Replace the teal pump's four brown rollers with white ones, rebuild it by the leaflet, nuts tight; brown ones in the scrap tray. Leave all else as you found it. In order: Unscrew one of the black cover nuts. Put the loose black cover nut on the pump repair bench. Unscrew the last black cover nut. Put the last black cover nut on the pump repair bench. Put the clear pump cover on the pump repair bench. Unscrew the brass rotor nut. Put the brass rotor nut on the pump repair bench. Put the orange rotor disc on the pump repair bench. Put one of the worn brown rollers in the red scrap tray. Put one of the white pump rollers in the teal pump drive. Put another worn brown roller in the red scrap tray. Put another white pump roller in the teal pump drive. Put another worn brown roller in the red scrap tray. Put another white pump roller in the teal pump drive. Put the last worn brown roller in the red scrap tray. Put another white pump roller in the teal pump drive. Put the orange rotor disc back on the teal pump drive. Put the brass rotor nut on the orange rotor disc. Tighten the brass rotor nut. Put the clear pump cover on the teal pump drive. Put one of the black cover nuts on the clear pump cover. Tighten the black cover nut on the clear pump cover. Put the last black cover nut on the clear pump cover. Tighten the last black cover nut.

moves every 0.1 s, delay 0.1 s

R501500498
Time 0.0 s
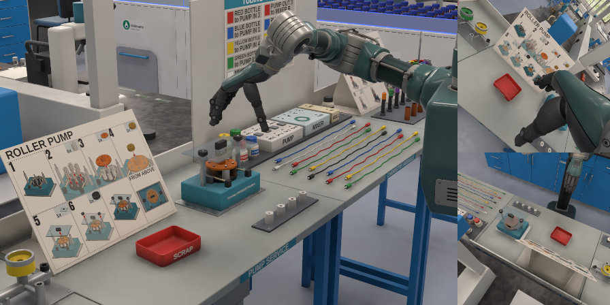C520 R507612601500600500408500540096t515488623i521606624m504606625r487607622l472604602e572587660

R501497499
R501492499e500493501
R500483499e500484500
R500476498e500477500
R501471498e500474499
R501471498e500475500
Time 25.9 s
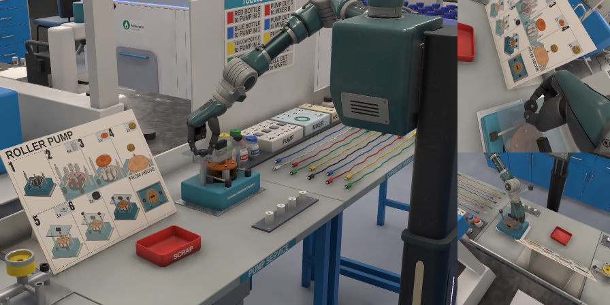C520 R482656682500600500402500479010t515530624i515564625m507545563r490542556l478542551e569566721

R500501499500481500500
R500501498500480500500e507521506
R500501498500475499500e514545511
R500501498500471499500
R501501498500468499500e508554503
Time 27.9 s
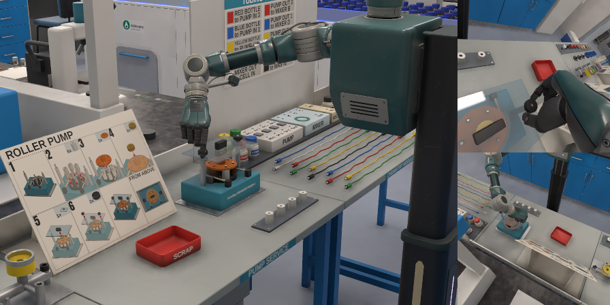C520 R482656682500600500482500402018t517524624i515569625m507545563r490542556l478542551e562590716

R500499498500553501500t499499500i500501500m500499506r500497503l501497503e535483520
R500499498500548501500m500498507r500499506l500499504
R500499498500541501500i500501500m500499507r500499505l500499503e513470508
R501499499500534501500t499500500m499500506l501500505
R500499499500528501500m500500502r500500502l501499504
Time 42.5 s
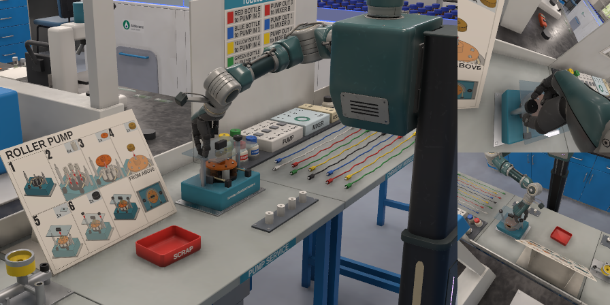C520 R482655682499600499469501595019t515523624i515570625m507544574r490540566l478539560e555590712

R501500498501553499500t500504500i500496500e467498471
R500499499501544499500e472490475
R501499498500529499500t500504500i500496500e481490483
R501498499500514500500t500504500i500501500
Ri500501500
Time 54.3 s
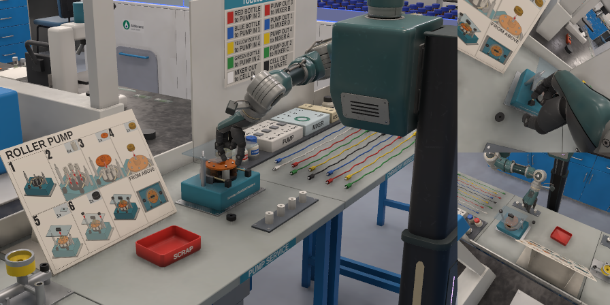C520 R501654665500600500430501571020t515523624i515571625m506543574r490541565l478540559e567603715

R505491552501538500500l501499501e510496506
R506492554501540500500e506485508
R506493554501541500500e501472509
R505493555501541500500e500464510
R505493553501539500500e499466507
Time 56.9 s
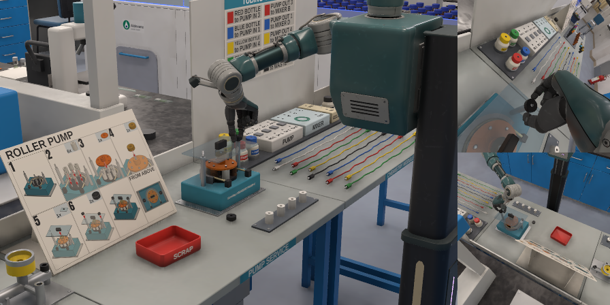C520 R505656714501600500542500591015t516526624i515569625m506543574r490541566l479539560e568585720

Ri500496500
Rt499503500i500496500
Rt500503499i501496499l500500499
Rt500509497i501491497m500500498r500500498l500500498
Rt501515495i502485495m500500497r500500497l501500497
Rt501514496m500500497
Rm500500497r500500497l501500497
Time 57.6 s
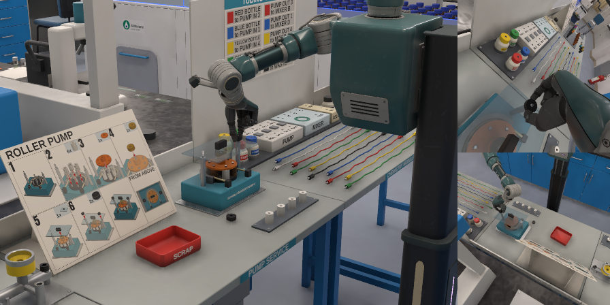C520 R505656714501600500542500591009t515530624i515566625m506543572r490541564l479539558e568586720

Rm500500497r500500497
Rm500500497l500500497
Rm500500497r499500497
hold
R500499499500493500500t502514496m500500497r500501497l500501498
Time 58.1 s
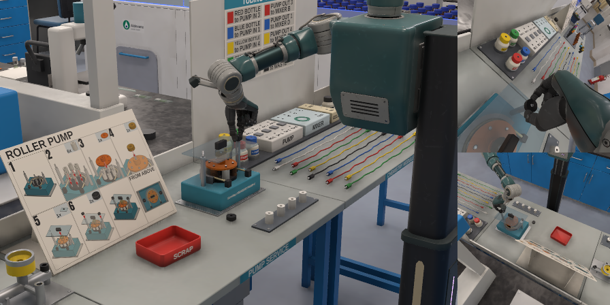C520 R505656714501600500542500591009t515530624i515566625m506543568r490540560l479539554e568586720

R500499499500473500500e516490508
R501499499499452500500
R501499499499442500500m500501498r499501499l500501499e542482516
R500499499499440500500
R500500498499440500500
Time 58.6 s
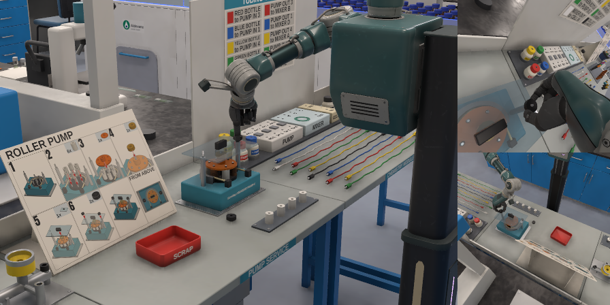C520 R505656714501600500489500599009t516530624i515565625m506543564r490541557l479540552e578581725

R500500498499440501500t500514496m500501499r500501499l500501499e552489509
R500500498499440501500
R500500498499443500500
R500500498499455500500
R500500498499466501500e504480499
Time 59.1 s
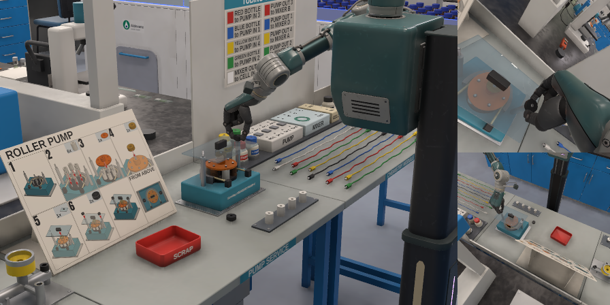C520 R505656714501600500409501542010t516531624i515565625m506545563r490543556l478541551e600575728

R500500497499471501500
R500499498499473500500
R499500498499474500500e496494499
R499500498500475500500e502511501
R499500498500475501500e506524502
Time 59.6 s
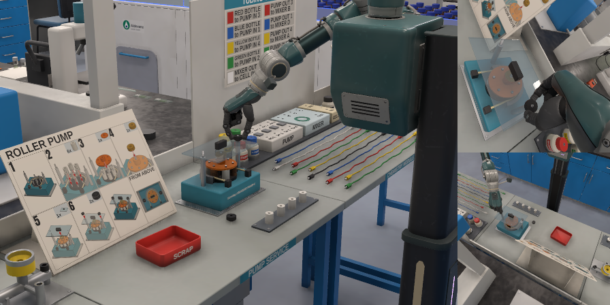C520 R505656715501600500401501487010t516530624i515564624m506545563r490543556l478541551e600568728

R500500498500476500500
R500500497500475500500
R500500497500467500500
R500500497499457500500e487541498
R500499498499449499500
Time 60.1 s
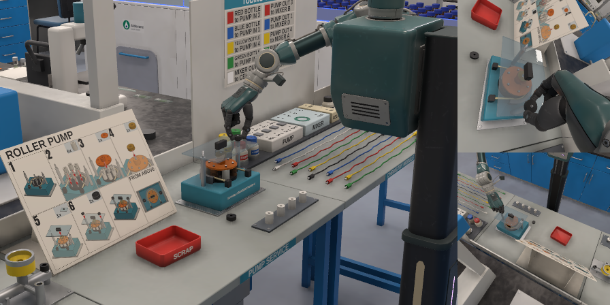C520 R505656715500600501418501442010t516529624i515564624m506545563r490543556l478541551e599581728

R500500498499444499500i502489497r500501500
R500499497499441499500
R500499497499439499500e443507485
R500499498499439499500t499516495e442500481
R500498498500439499500e444495479
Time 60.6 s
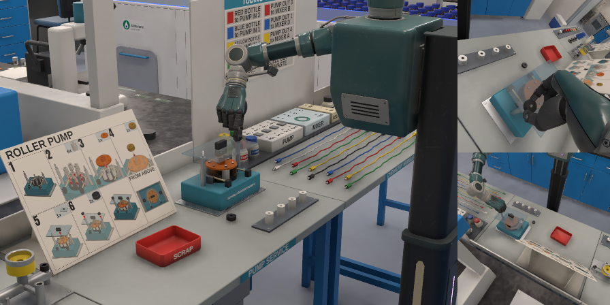C520 R505656715500600500491500400010t517529624i516564624m506545563r490543556l478541551e581588725

R501498498500445499500t499509498i501493499
R501498498500458498500t499500500i500499500
R501498498500483498500t500498500i500500499
R501499498501518499500t499498500i500501499e509500504
R501500499502546500500t499498500i500502500
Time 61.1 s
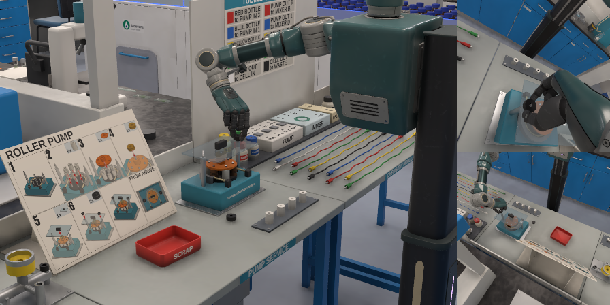C520 R505656714500600499563499422012t518528624i515566625m506545563r490543556l478541551e563587717

R502500500501558500500t499498500i500503500e546501519
R503500499501560500500t500498500i500502500
R502500498500560500500i500499500e555497516
R501500498500560500500t500498500i500500501m500499504r500498503l500499503
R501500498501560500500t499498500i500501501m500499505
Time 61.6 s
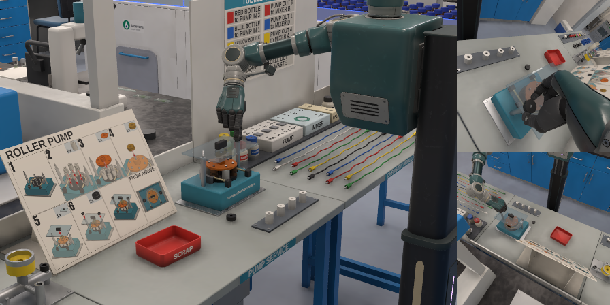C520 R505656714500600500478500402016t517525624i515568624m506545563r490543556l478541551e584586725

R501500498501556500500m500500506r500497504l501497504e543487506
R501499498501547501500t499499500i500502500m500500503r500499505l501499504e528479504
R500499499500539501500t499500500m500500502r500499505
R500499499501535501500m500500502r500500504l500500503
R500499498501532501500m500500502e505481500
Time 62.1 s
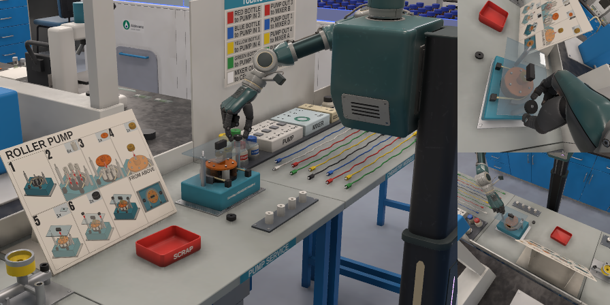C520 R505656715501600500411501455019t516523624i516570625m506544569r490540563l479539556e602579728

R501499497500529500500m500500502r500500502l500500502
R501499497500528500500m500500502e500489500
R501500498500528500500m500500502
R500499499501531500500m500500502l501500501
R500500499501537500500m500500502
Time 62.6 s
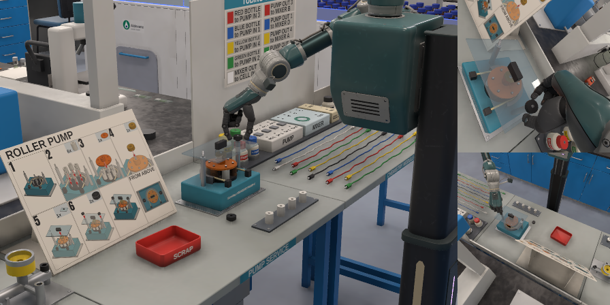C520 R505656714501600500400501504019t516523624i516570625m506544572r490540566l478539559e603572728

R499499499501541501500e489511500
R499499499501547501500
R499498499501553500500m500500501
R499499499501558500500e454512494
R499499499502560499500
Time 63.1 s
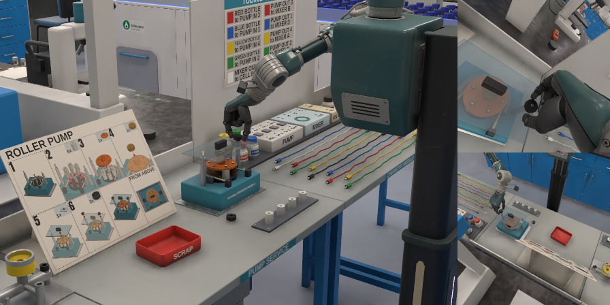C520 R505656714500600499429501570019t515523624i516570625m506544574r490540566l479539560e596579728

R500499499502560499500
R501499498501559499500t499502500i499499500e452514485
R501500498501552499500t499505500i499496500
R501499498500542499500t500505500i500495500
R501500498500526499500t500505500i500495500
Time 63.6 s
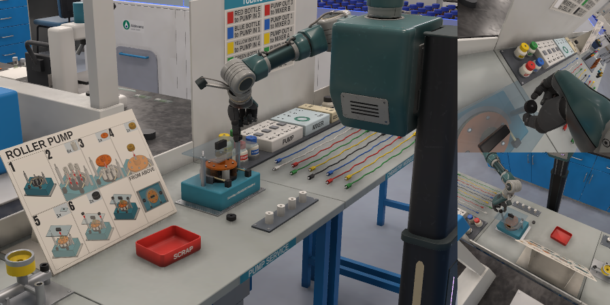C520 R505656715499600500520500598016t515525624i515569625m507544574r490540566l479539560e573585722

Rt500501500i500498500
Rt501505498i501494498m500500499r500500499l500500499
Rt501511497i502488497m500500497r500500497l500500497
Rt501514496i502485496
R500499498500492500500i502486496m500500497r500500497l501500497
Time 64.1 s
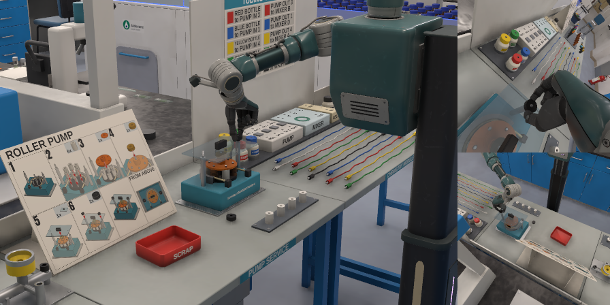C520 R505656714500600500542500591010t515530624i516565625m507544572r490540564l479539558e569587720

R500499498500471500500t501515496i502485495m500500497r500500497l501501498e516488508
R500500498499451500500t501514496m500500497l501501498
R501500498499441500500m500500497r500500497l500500498
R501500498499440500500m500500497l500500498e549488514
R501500498499440500500m500500497r500501497l500500498
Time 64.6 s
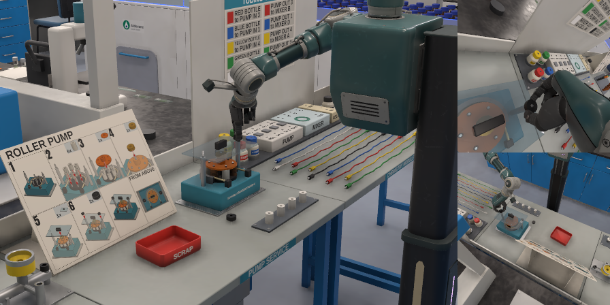C520 R505656714500600500477500597009t515530624i515565625m507544568r490540560l479540554e580583725

R500500498499440500500e549487508
R500500498499439500500m500500497l500501498
R500501498499444500500r499501498
R501501498499456501500
R500500498498466501500m500501499r499501499l500501499
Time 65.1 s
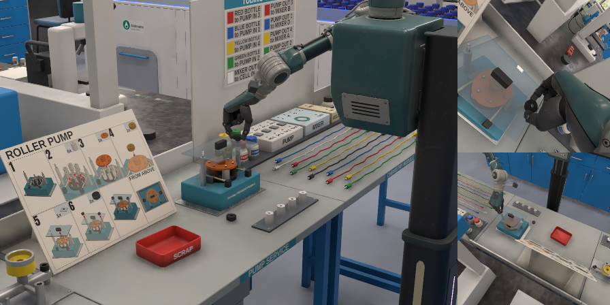C520 R505656714501600501406501533009t515530624i515565625m507544564r490541557l479541551e601577728

R500500498498470500500
R500501498499472500500e492479499
R500501499500473500500i502486496r500502499e495490500
R500500499500474500500e500508500
R500501498500474500500
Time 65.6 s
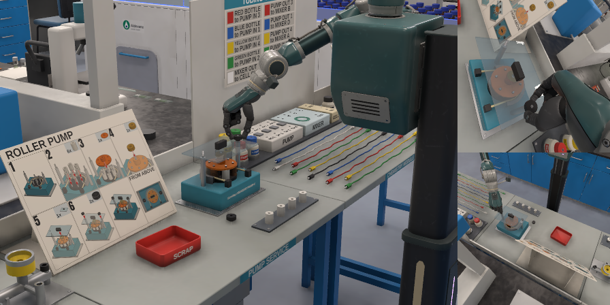C520 R505656715501600500402501480010t515529624i515564625m507545563r490543556l478542551e602571728

R500500498500474500500
R500500498500470500500
R500500498499461500500e489539498
R500500498499452500500
R501501498499446500500
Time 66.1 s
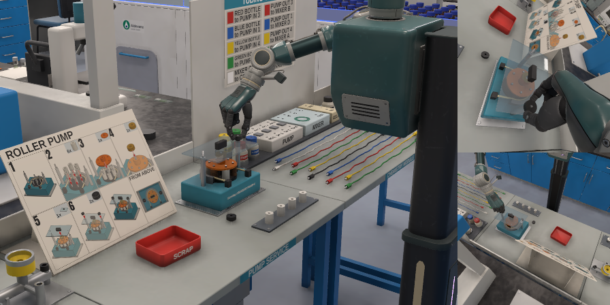C520 R505656715500600500424500435010t516529624i515563625m507545563r490543556l478542551e600581728

R500500498500441500500
R500500498500439499500
R500500498500439499500e439503484
R500499498500439499500e441495481
R500499498500441499500t499512497i502490498
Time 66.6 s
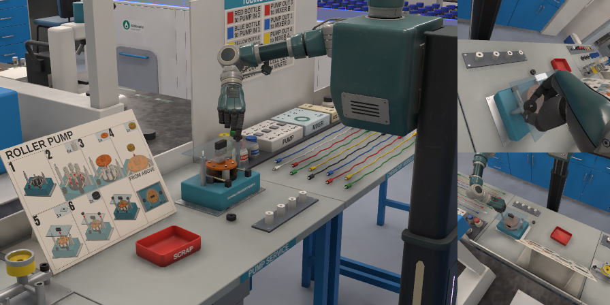C520 R505656714499600500514500401010t517529624i515564625m507545563r490543556l478542551e578589723

R500499499500452498500t499504499i500497499
R500499499500470498500t499499500i500500499
R500499498501505499500t499498500i500501500e499498500
R501500498502537499500t499497500i500501500
R502500500502555499500t499498500i500502500
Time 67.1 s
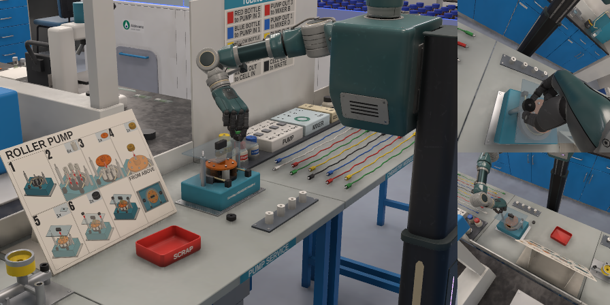C520 R504656714500600499553500415013t518527624i515566625m507545563r490543556l478542551e563588718

R503500500501559500500t500497500i500502500e549502519
R502499499501560500500t500498500
R501499498501560500500t499498500i500502500m500499503r500498502l500499502e555494514
R501499498501560500500m500499507r500499504l500499503
R501499498501558501500i500502500m500498507r500498507l501498506
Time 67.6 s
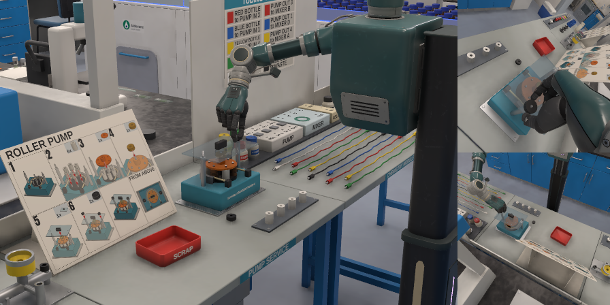C520 R505656714501600500448501415018t516524624i515569625m507544566r490542558l478541552e592586727

R500499498501550501500t499500500m499500506l500499504e537487504
R500499498501542501500t499500500m499500502r500500504l500500502e524482502
R500499499501537501500m500500502r500500502l500500502e514479502
R500499498500534501500m500500502r500500502
R501500498500531500500
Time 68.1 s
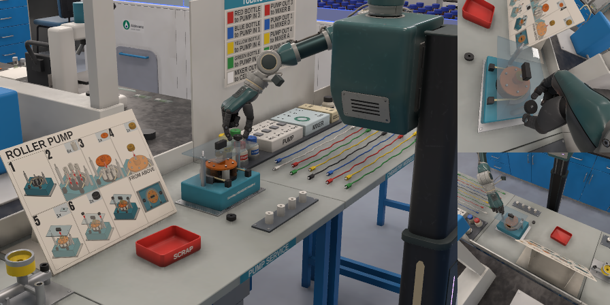C520 R505656714501600500404501472018t515523624i515570625m506543572r490541564l478540557e604578729

R501498498500529500500m500500502r500500502l501500502e500488500
R501500498501529500500r500499501
R500499498501531500500r500499501
R500500498501536500500m500501501l500499501
R499499499501540501500
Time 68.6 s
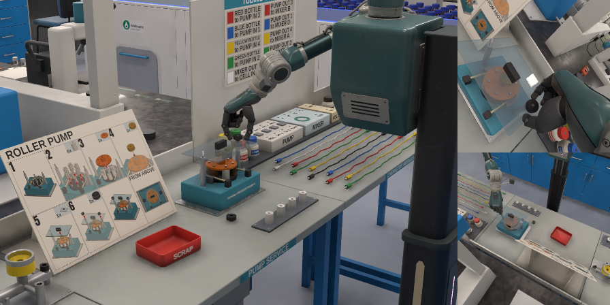C520 R505656714501600500402501518018t515523624i515570625m506543574r490540566l479540559e604576729

R499499499501546501500e480513499
R499499499501553500500
R499499499501558500500e455510495
R499499499501559500500
R499498499502559499500e449510489
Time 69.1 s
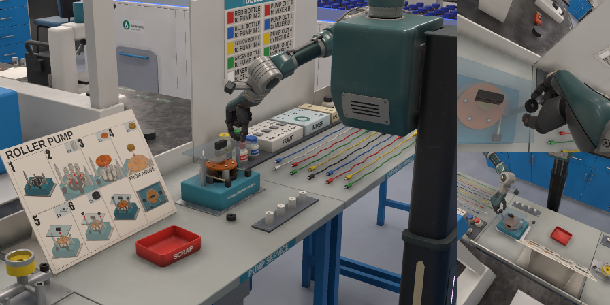C520 R505656714499600499450500587019t515523624i515570625m506544574r490540566l478539560e593582728

R501499498501560499500i500501500
R501499498501554499500t500505500i500497500
R501500498501544499500e469513487
R501500498500529499500t500505500
R501499498500514499500t500504500i500497500
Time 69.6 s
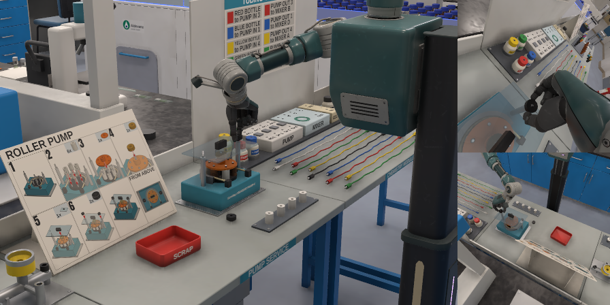C520 R505656714499600500536500593013t515527624i515568625m506544575r490540566l479539560e572589721

Rt499500500i499500500
Rt500504499i500495499m500500499r500500499l500501499
Rt500510497i501490498m500500497r500500497l501500497
R500500499500494500500t501514495i502486496
R500500499500475500500t501513496m500500497r500500497l501501497
R500500499499454500500t501514496i502485496m500500497r500500497l501501497e530486513
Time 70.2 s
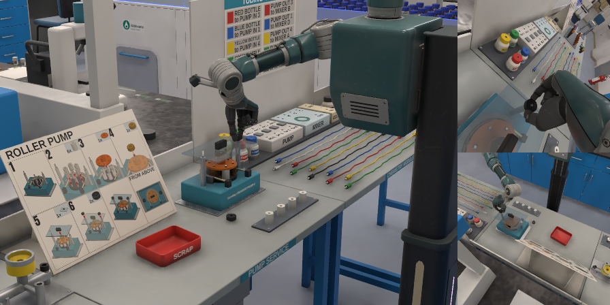C520 R505656714500600500540500592009t516531624i515566625m507544572r490540564l479539558e570589720

R501499499499442500500i502486496m500500497
R500500499499440500500m500500497r500500497l500500498e549484515
R500500498499440500500m500500497l500500498
R500500498499440500500m500500497r500501497l500500498e549488508
R500501498499440500500
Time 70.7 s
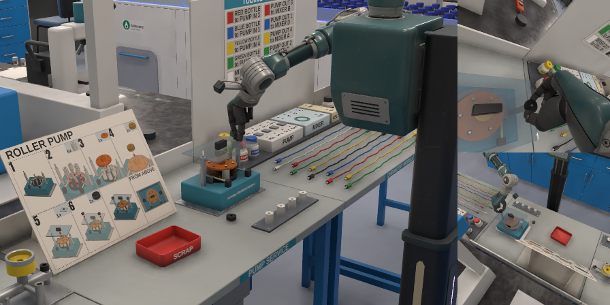C520 R505656714501600500452501588009t515530624i515565625m507544568r490540560l479540554e589582727

R500501497499442501500m500500497r500501498l500501498e534482503
R500501498499452501500
R500500498499463501500
R500501498499469500500m500501498r499501499l500501499
R500501498499471500500
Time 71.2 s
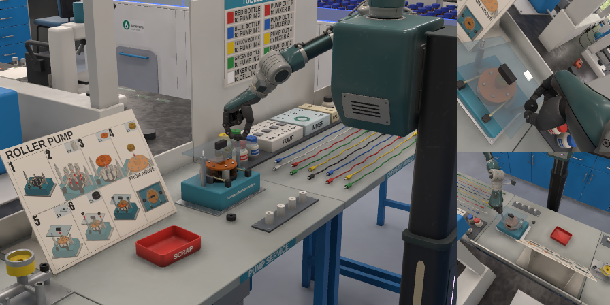C520 R505656714501600501402501518009t515530624i515565625m507544564r490541557l478541552e603575729

R500501498499471500500
R500500498499472500500t502515496r500502499e500510501
R499501498499472500500e500522500
R500501498499472500500
R500501497499466499500
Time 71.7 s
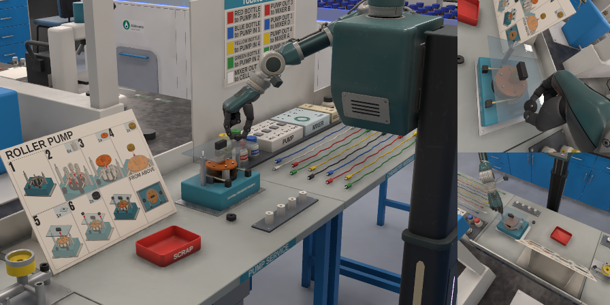C520 R505656715500600501405500469010t516529624i515564624m507545562r490543556l478542551e603576729

R500500497499459499500
R500501497499452499500
R500500497499447500500
R500500497499442499500e449511490
R500500497499439499500
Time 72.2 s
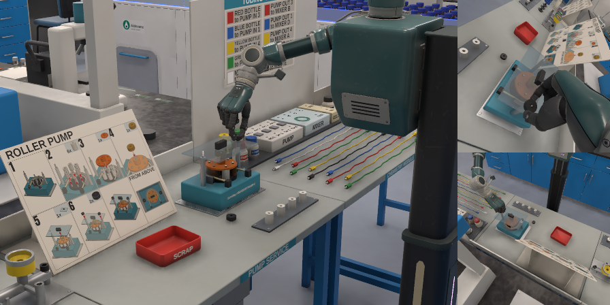C520 R505656715500600501448501414010t516529624i515564624m507545562r490543556l478542551e592585727

R500500497499439499500
R500500498499439499500e442502480
R500499498500443498500t499510497i501492498
R500499498500455498500t499502500i500498500
R501499498500477498500t500499500i500500499
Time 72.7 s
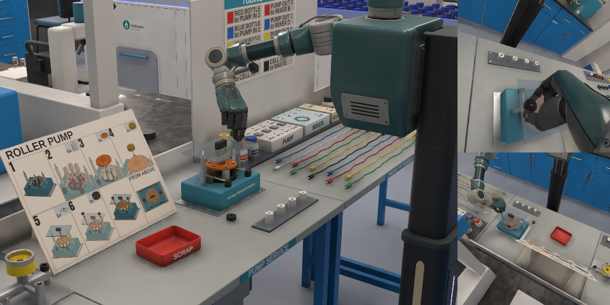C520 R505656715499600500553501415010t518530624i515565625m507545562r490543556l478542551e564586718

R501500498500512499500t499498500i500501500
R501500498501541499500t499497500i500501500e525502512
R502500498501556499500t499497500i500502500
R502499498501559500500e549498519
R502499498501560500500t500498500i500501500m500500501
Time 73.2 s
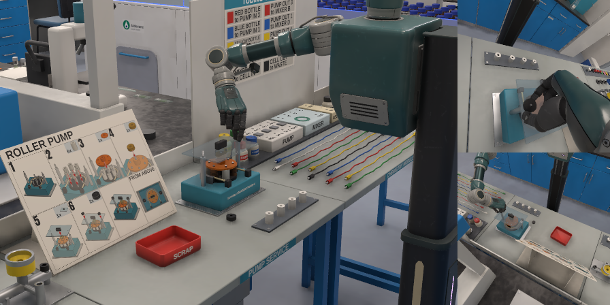C520 R505656715500600500523500403015t517526624i515567625m507545562r490543556l478542551e572587722

R501499498500560501500t499498500m500499504r500499502l500499501
R500499497500560501500i500501501m500499506r500498506l501498505e554493509
R500499497500557501500t498498500m500500506r500498504l500499504
R500499498501549501500i500501500m499500506r500497504l500499503e530479504
R500500498501541500500m499500505r500498504l501498503
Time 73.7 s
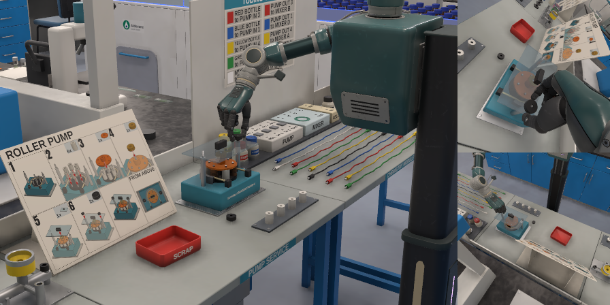C520 R505656714501600500424501436018t516524624i515570625m507544569r490541560l478540555e600581728

R500499499501536500500i500501500m500499504l501498503
R500499498500533501500m500500502e507481500
R501499498500530501500m500500502r500500502l500500501
R501499497500528500500r500501501l500501501e500486500
R501500497500527500500r500501501
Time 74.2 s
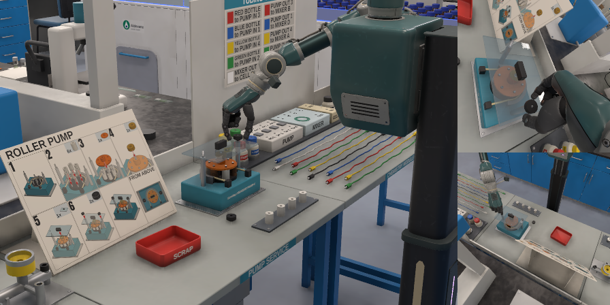C520 R505656715500600500401500484019t515523624i515571625m506543573r490539564l479538558e603573728

R500500498501530500500r500501501l500501501
R500500499501536500500
R499499499501540500500e490513499
R499499499501546501500
R499499499501552500500e469511498
